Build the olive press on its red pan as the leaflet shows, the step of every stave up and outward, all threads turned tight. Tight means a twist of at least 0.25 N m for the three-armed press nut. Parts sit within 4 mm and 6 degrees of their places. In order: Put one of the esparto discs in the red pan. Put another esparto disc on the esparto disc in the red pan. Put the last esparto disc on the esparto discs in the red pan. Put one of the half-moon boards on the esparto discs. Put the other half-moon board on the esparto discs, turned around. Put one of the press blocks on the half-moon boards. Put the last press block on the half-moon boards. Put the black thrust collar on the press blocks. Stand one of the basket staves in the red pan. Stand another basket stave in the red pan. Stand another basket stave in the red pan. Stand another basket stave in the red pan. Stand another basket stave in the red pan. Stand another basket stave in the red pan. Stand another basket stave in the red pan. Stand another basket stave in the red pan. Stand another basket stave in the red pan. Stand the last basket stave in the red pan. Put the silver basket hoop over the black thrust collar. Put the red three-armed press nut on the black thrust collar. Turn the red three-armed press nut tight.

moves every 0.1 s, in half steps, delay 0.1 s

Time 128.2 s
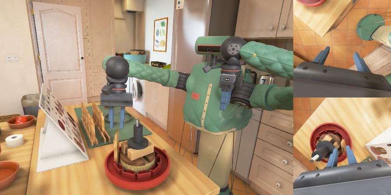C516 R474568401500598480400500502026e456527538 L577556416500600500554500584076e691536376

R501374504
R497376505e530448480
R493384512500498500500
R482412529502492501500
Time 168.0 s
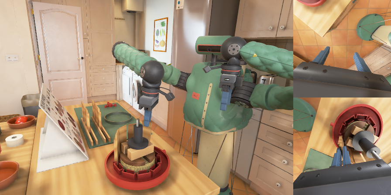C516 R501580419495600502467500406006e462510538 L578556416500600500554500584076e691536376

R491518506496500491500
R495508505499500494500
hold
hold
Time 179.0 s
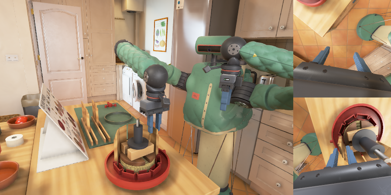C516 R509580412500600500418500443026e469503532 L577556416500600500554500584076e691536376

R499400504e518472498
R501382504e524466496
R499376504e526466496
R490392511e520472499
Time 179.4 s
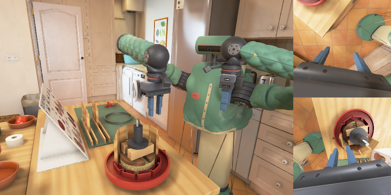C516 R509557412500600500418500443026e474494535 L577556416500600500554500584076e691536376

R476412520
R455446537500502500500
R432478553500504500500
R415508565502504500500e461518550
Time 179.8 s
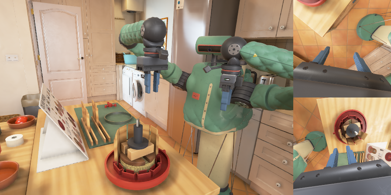C516 R501542418500600500417500444026e471491544 L578556416500600500554500584076e690536376

R406524574502504500500e457524560
R405530576500504500500e454530564
R407532576500504500500e455534562
R403532576500504500500e458534565
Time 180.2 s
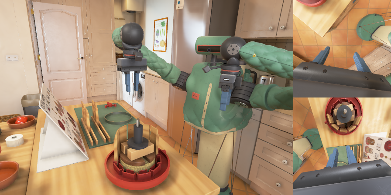C516 R481547433500600500416500446026e461495562 L577556416500600500554500584076e691536376

R405530576500504500500
R405530576500504502500
R401530577500506502500e469536561
R401532577500506500500e473534558
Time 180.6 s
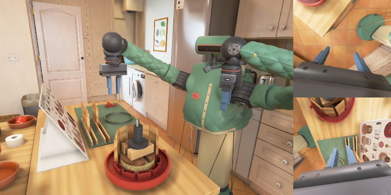C516 R459555449500600500414500449026e453502579 L577556416500600500554500584076e691536376

R405530574500504500500e476536555
R403530576500504500500e478538553
R406532574500504500500e481536548
R414540570500504502500
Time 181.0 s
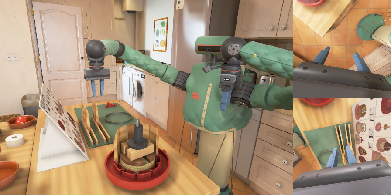C516 R437562465500600500412500452026e448509594 L577556416500600500554500584076e691536376

R424550561500504502500
R443568546
R466576529e485540506
R483576514e488532495
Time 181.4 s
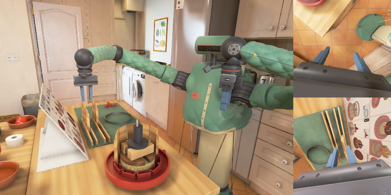C516 R422576476500600500411500454026e445517602 L577556416500600500554500584076e691537376

R496560507
R503536503
R503516503
R500504502
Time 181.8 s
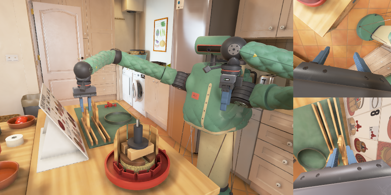C516 R421587477500600500411500454026e444521602 L577556416500600500554500584076e691537376

hold
hold
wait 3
R503496503
hold
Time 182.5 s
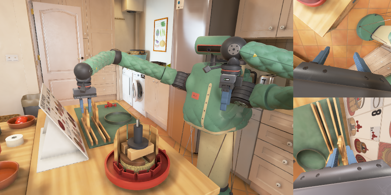C516 R421588477500600500411500454026e444521602 L577556416500600500554500584076e691537376

hold
hold
R500498502500502500474
hold
hold
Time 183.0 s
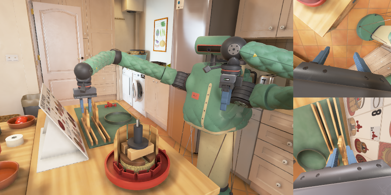C516 R421588477500600500411500455018e444521602 L577556416500600500554500584076e691537376

hold
hold
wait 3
R501488504
R501476504
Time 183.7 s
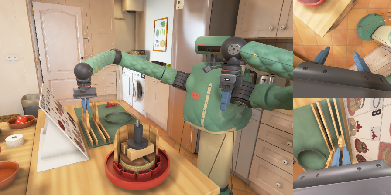C516 R421587477500600500411500455006e444521602 L577556416500600500554500584076e691537376

R500450502
R504426501
R513408493e511466477
R524402482502504500500e516458463
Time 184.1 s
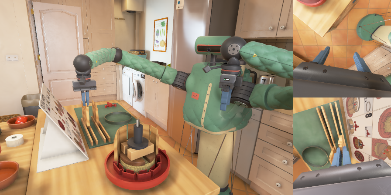C516 R422573476500600500411500455006e446515602 L577556416500600500554500584076e691537376

R545416463502508500500e516460447
R565434445502510500500e515466435
R582448431502512500500e518466420
R589460425502514500500e520468413
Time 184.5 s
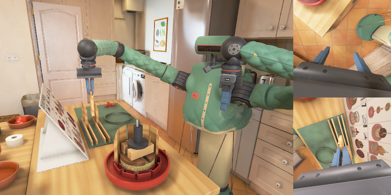C516 R436558465500600502408501462006e450505590 L578556416500600500554500584076e691537376

R595464422502514500500e525468406
R595464422502514500500
R596462420502516501500
R597462422502516501500e538474399
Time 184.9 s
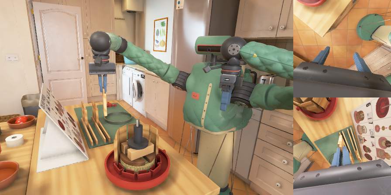C516 R457550446500600504404501473006e457497572 L577556416500600500554500584076e691536376

R595464422502514500500e544474401
R595464422500514500500e548476398
R593464423500514502500e550480398
R596462420502514501500e557484394
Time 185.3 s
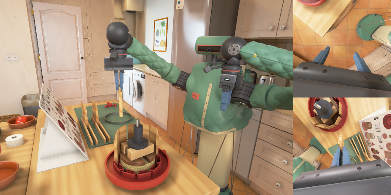C516 R478543428500600506401501483006e468490552 L578556416500600500554500584076e691536376

R593464423502514500500e562488397
R595464422502516500500e568490396
R595466424502516501500e572494397
R590474427500514502500e571502401
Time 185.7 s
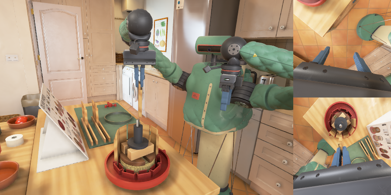C516 R499536410500600509400501495006e483485532 L578556416500600500554500584076e691536376

R574498439500510500500e556514415
R557526456500508500500
R531564476500506500500
R514596490
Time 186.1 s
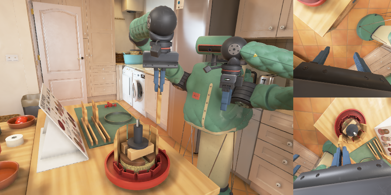C516 R512542399500600509400500502006e490487521 L578556416500600500554500584076e690536376

R504616499
R502622501e483554471
R503604503
R503582503 L503496503
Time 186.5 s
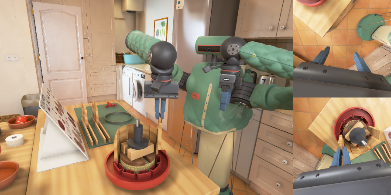C516 R513567398501600509400501502006e486496517 L577556416500600500554500584076e690536376

R501552504
R499526504
hold
R501502504
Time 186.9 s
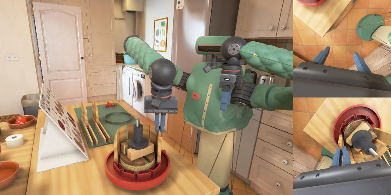C516 R513575399501600509400501502006e484500517 L578556416500600500554500584076e690536376

hold
hold
R500496502
R501494504
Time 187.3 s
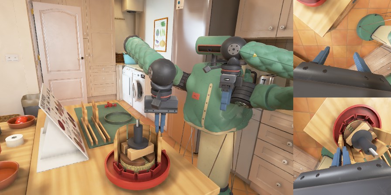C516 R513575398501600509400501502006e484500516 L577556416500600500554500584076e690536376

R499492504502500501500
R499490504504500501500
hold
hold
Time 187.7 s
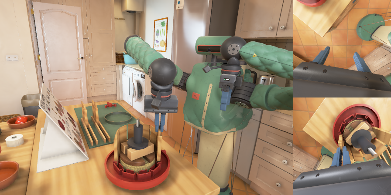C516 R513574399500599511400500502006e485499516 L577556416500600500554500584076e690536376

hold
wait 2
R499500502
R499502504
R499502504
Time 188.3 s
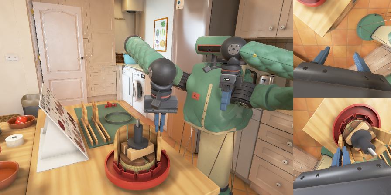C516 R512575399500599511400500502006e485500516 L577556416500600500554500584076e690536376

R499502502
R500502500
R500502498
R500502500498502500500
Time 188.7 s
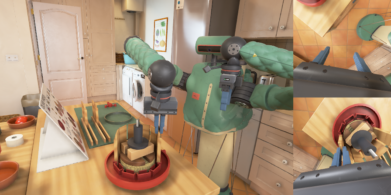C516 R512576398501599511400500502006e485501515 L577556416500600500554500584076e690536376

R501504504496502501500
R500508510492500502500
R499512515488500501500
R500516516488500501500
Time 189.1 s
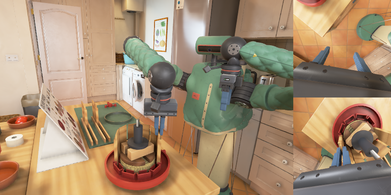C516 R512578399500600506400500503006e482500518 L577556416500600500554500584076e690536376

R501516514492500500500
R502510510
R501500506498500500500
hold
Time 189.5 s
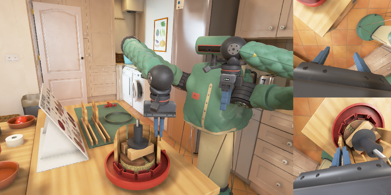C516 R512581401500600502400500503006e480500521 L577556416500600500554500584076e690536376

hold
R500500502502500500520
hold
R501498504
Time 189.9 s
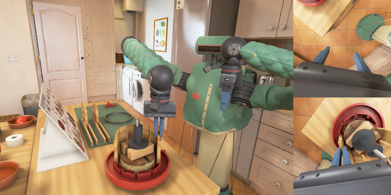C516 R512581401501600502400501503025e480501521 L577556416500600500554500584076e690536376

R501492504
R501474504
R499454504e511490493
R493432512500498500500e511480502
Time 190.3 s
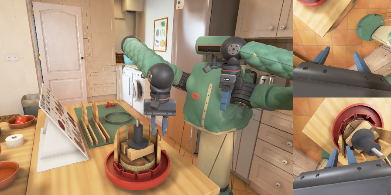C516 R512576401501600502400500503026e481498522 L577556416500600500554500584076e690536376

R485422522500496500500
R467434543498494500500
R447452564498492500500
R430478585500490500500
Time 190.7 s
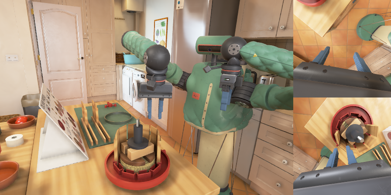C516 R505563409500600502400500498026e476492533 L578556416500600500554500584076e690536376

R420496595500488500500e447510578
R417502600500486500500e448514584
R415502602500484500500e447518591
R421504599500486500500e452522585
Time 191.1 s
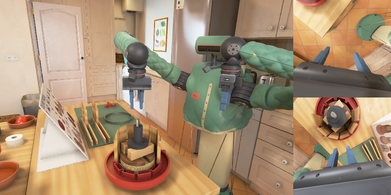C516 R486563431500600501401500487026e464494555 L577556416500600500554500584076e691536376

R419504599500486500500e457524586
R417506602500486500500e460528590
R417504602500486500500e464530589
R415504602500486500500e468532590
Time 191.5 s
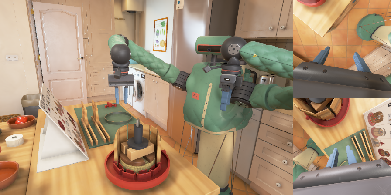C516 R468565452500600500403500477026e455498579 L577556416500600500554500584076e691536376

R417504600500486500500e473534587
R417504602500486500500e478536588
R419504599500486500500e483536584
R419504599500486500500e486536581
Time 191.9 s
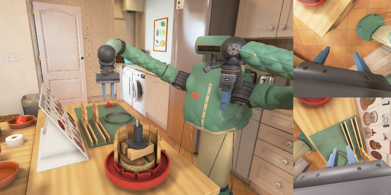C516 R449566474500600500406500466026e450505601 L577556416500600500554500584076e691536376

R417506600500486500500e488538579
R422514595500488500500e490540570
R433528582500490502500e493540557
R453550561500492502500e490540537
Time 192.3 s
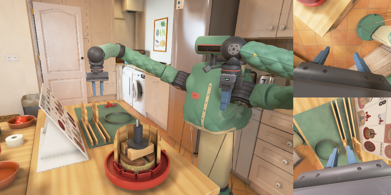C516 R432570494500600499410500457026e449513620 L577556416500600500554500584076e691537376

R470568538500494500500e488538517
R484570520
R496560507
R502538501
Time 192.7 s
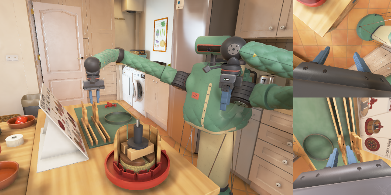C516 R427585499500600499411500455026e447520625 L577556416500600500554500584076e691537376

R502516501
R503504503
hold
hold
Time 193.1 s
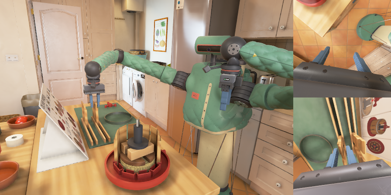C516 R427588499500600500411500455026e447521625 L577556416500600500554500584076e691536376

hold
R500498502500500500474
R500498502
hold
hold
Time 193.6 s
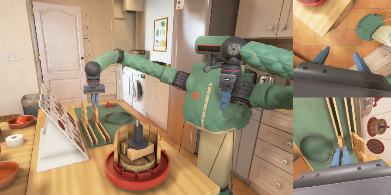C516 R427588499500600500411500455006e446521624 L577556416500600500554500584076e691536376

hold
hold
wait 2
R500488502
R500476502
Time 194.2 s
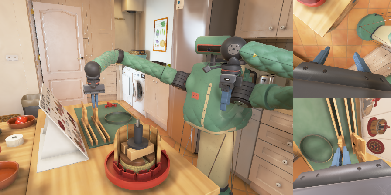C516 R427587499500600500411500455006e447521624 L577556416500600500554500584076e691536376

R500454500
R503432497500502502500e506472484
R514418482500506502500e510460471
R529412466500510500500e507458453
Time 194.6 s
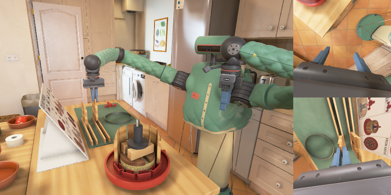C516 R429574497500600500410500457006e448515623 L577556416500600500554500584076e691537376

R544426442502516500500e507456433
R556440423502522500500e506456412
R565452411502526500500e507458400
R570456405502528500500e512458394
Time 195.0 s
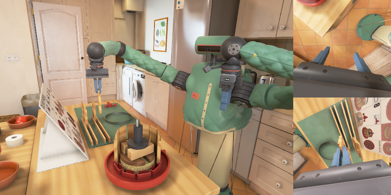C516 R440561481501600502404501472006e451504607 L577556416500600500554500584076e691536376

R570458407500528500500e518460393
R570458405500528498500e522462392
R570456405501528498500e527464389
R570458405502528500500e530468386
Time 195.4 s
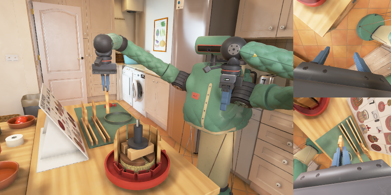C516 R456552459502600503400502493006e456494585 L577556416500600500554500584076e691536376

R570460407500528500500e535472389
R569458408500528500500e542472389
R567458410502528500500e545478388
R569458408502528500500e549482386
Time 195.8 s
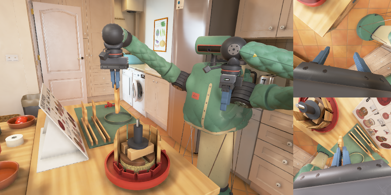C516 R471543438503600504401502515006e466487563 L577556416500600500554500584076e691536376

R570458405502528500500e557486384
R570458405502526501500e563488384
R570458407500526502500e565494386
R570456407500528500500e571500384
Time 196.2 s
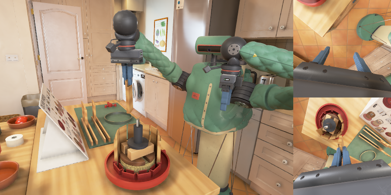C516 R487535416504600506406501535006e480482541 L577556416500600500554500584076e691536376

R569458408502528500500e577508383
R567462410502528501500
R563478419502524501500
R555500429500520500500
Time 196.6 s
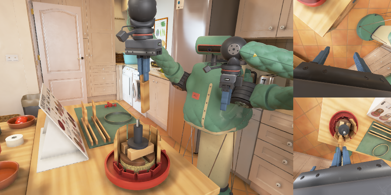C516 R501527396505600507416500554006e496482520 L578556416500600500554500584076e690536376

R536536452500516500500
R519568475500510500500
R508598492e492544467
R502614500e482546476
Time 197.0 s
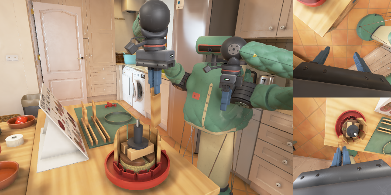C516 R507542388505600507420500560006e499488512 L577556416500600500554500584076e690536376

R501620504e478550476
R503618503
R503600503
R501580504
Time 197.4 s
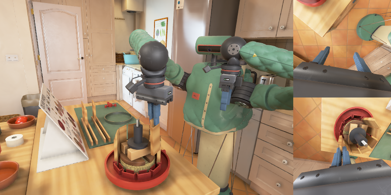C516 R507568388505600507420500560006e493496510 L578556416500600500554500584076e690536376

R499548504
R499524504
R501506504
hold
